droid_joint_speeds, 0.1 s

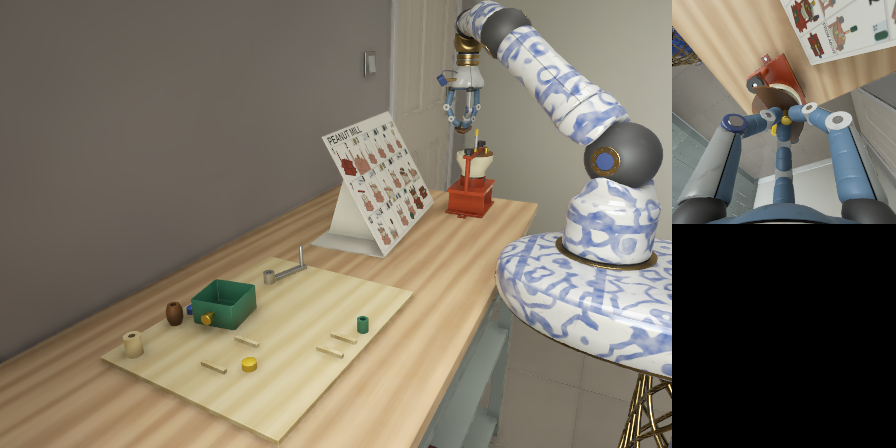R joints 26 52 -54 54 39 91 -8, 442 -430 250, -1 3 -100, 52 -85 -3, 8, tips 0 -10 146, 13 7 144, -9 5 146. Torso joints 582. Base. Camera 76 927 475, 46 -81 -35, -87 -49 -2

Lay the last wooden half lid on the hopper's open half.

[0.23, 0.28, 0.09, -0.29, 0.09, -0.05, 0.12, 1.00, 0.000, 0.000, 0.000, 0.000, 0.000, 0.000, 0.000, 0.000, 0.000, -0.001, 0.000, 0.000, 0.00]
